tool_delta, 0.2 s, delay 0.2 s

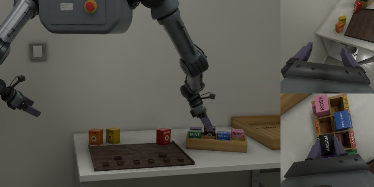R 342 480 1878, 48 87 -9, -18 -1 -98, 43. L -484 369 1763, 60 56 58, 51 30 -81, 94. Base. Camera 568, 0 17 99, 100 -1 0

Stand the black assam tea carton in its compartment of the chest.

R496500508501500501507 L500500500 B500500500
